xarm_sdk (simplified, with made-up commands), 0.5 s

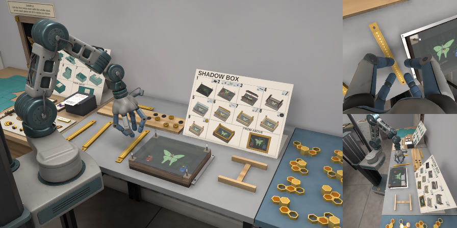R 424 60 83, 7 -24 -97, -75 -65 11, 41, tips 0 -32 156, 28 0 155, 0 28 156, -28 0 156. Base. Camera -345 -940 846, 62 62 -48, 69 -72 -4
arm.set_servo_cartesian([423.9, 59.9, 83.1, 173.7, -12.8, -47.9])
arm.set_gripper_position(219)
arm.move_thumb(0.0, -32.1, 155.9)
arm.move_index(28.0, 0.0, 155.3)
arm.move_middle(0.0, 28.1, 155.6)
arm.move_ring(-28.1, 0.0, 155.6)
base.move(0.0, 0.0, 0.0)

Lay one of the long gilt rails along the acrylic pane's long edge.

arm.set_servo_cartesian([448.4, 78.7, 80.9, 180.0, 0.0, -25.5])
arm.set_gripper_position(265)
arm.move_thumb(0.0, -34.1, 157.1)
arm.move_index(35.0, 0.0, 156.7)
arm.move_middle(0.0, 34.8, 157.0)
arm.move_ring(-34.5, 0.0, 157.1)
